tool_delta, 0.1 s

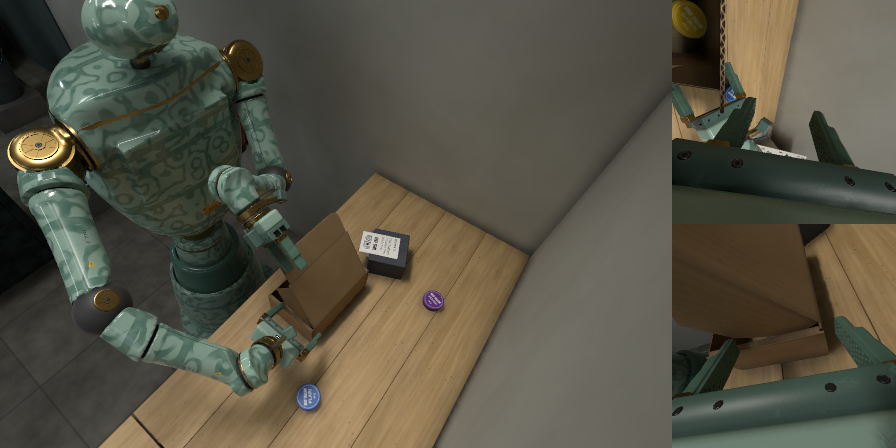R -58 888 374, 43 53 73, 79 17 -59, 110. L -62 676 412, 61 59 -53, 46 -81 -38, 62. Base. Camera 977, 3 79 61, 100 -4 0

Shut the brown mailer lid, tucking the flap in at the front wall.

R500500506496500500500 L500497504500500500500 B500500500
